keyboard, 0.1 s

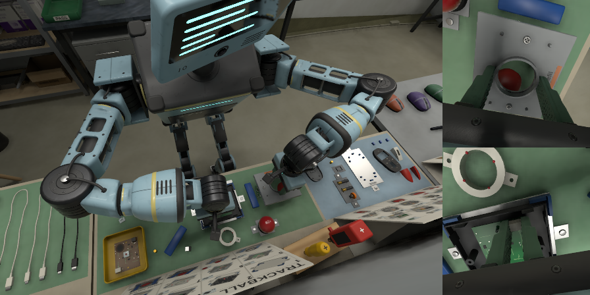R -5 700 171, 0 100 -2, -96 -1 -27, 15. L 211 658 268, -3 100 1, -28 -2 96, 57. Base. Camera 727, 2 85 52, 100 -3 0

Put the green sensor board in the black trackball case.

R> x15 L> x12
